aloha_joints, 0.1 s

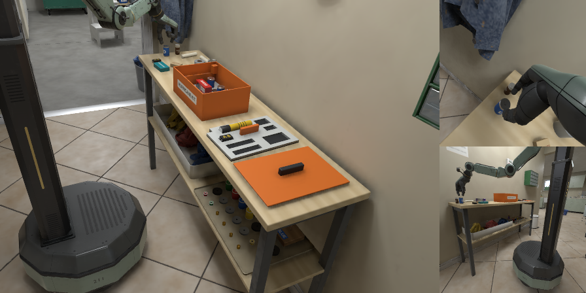R joints -46 39 59 -18 -65 41, 631 515 891, -2 10 -99, 99 17 0, 27, tips 20 24 149, 19 88 150, 8 53 89, -13 49 80. Torso joints 683. Base. Camera -27 -1326 1471, 41 72 -55, 89 -46 6
[-0.801, 0.683, 1.031, -0.318, -1.142, 0.712, 0.23, 0.020, 0.024, 0.149, 0.019, 0.088, 0.150, 0.008, 0.053, 0.089, -0.013, 0.049, 0.080, 0.683, 0.000, 0.000, 0.000]

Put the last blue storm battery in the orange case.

[-0.803, 0.681, 0.986, -0.326, -1.099, 0.732, 0.24, 0.020, 0.025, 0.149, 0.019, 0.088, 0.150, 0.008, 0.053, 0.088, -0.013, 0.049, 0.080, 0.683, 0.000, 0.000, 0.000]
